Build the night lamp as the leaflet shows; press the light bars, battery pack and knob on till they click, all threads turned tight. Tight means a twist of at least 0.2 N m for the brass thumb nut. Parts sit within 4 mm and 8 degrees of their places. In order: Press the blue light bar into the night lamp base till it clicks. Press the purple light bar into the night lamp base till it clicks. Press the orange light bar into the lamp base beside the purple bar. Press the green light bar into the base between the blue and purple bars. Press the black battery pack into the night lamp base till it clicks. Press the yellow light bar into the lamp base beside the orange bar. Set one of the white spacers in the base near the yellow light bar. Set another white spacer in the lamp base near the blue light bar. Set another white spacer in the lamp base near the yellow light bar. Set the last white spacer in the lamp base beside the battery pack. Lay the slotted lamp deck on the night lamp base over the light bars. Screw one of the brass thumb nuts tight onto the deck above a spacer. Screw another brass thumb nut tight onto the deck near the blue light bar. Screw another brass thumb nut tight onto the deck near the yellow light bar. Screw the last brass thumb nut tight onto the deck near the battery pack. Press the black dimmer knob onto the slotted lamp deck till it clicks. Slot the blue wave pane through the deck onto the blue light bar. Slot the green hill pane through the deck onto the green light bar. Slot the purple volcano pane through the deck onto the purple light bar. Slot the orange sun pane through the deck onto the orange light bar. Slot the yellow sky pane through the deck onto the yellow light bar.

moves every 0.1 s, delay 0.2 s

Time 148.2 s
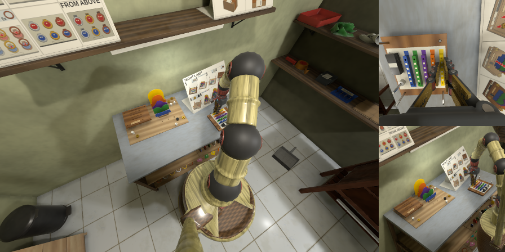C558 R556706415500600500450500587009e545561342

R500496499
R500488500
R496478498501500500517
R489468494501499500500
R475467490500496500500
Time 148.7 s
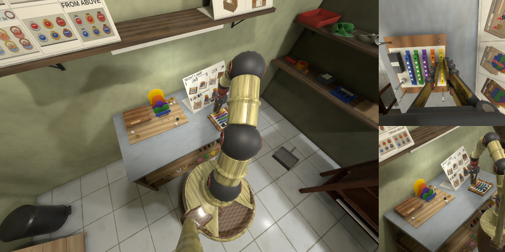C558 R556703416500600500450500587013e545560341

R459473485499493500500
R449484482499489500500
R445492480500486500500
R444498479500485501500
R444499479499485501500
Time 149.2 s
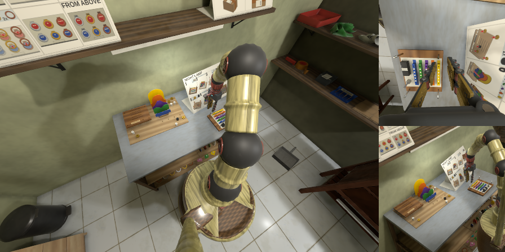C558 R540689411501600500442500581030e537550331

R445499480499485501500
R444499479500484501500
R444499479500484501500
R444499479500485501500
R444500480499486501500
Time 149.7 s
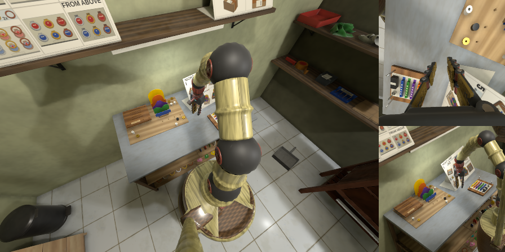C558 R510689400501600500421500562030e524547324

R445501480499488501500
R451504483500492501500
R462508486500496501500
R476510490500498501500
R489512495
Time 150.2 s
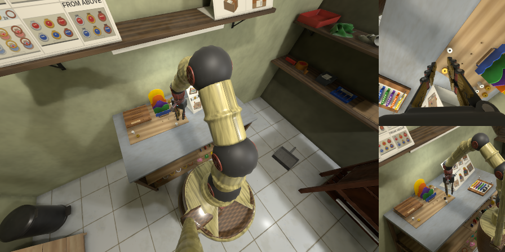C558 R480690389501600500409501541030e510548321

R497510499
R500508500
R501504499
R501501499
hold
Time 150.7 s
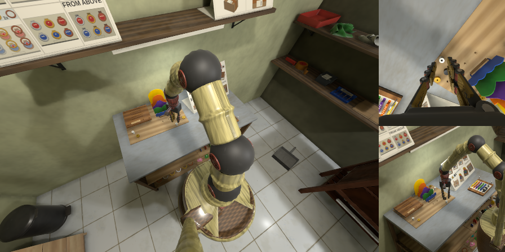C558 R474696387501600500408500540030e507550323

hold
hold
hold
R502499500
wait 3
R501507498
R501516498
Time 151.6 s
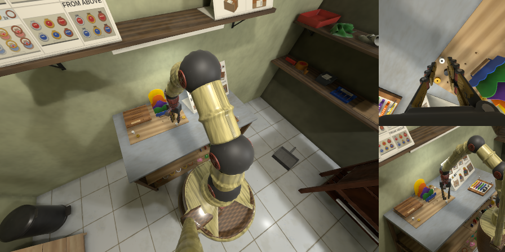C558 R475696388500600500408500540030e507550323

R501519499
R501515500
R501511499
R501507499
R501503499
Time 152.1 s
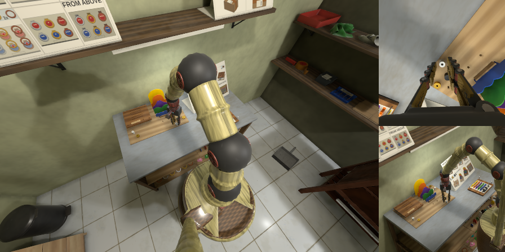C558 R475705387500600500408500540030e505555327

hold
hold
R501498500500500500470
hold
hold
hold
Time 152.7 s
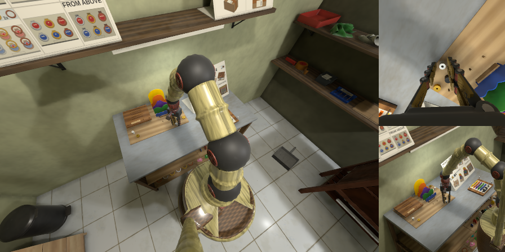C558 R475706387500600500408500540030e505555328

hold
hold
hold
hold
hold
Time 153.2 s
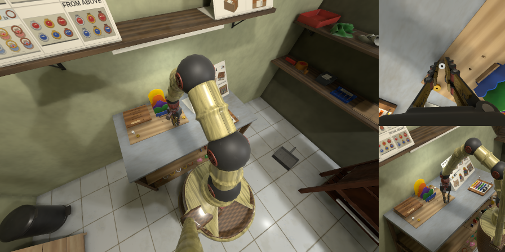C558 R475706387500600500408500540016e505555328

hold
hold
R501495499
R501490499
R501486500
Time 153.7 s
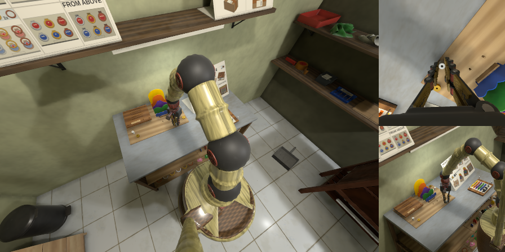C558 R475706387500600500408500540015e505555328

R501484500
R501485499
R501488499
hold
R501497500
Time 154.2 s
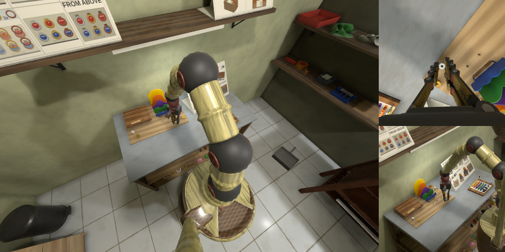C558 R475700387500600500408500540015e506552325

hold
hold
R504488500
R509477502500499501500
R522471506500497501500
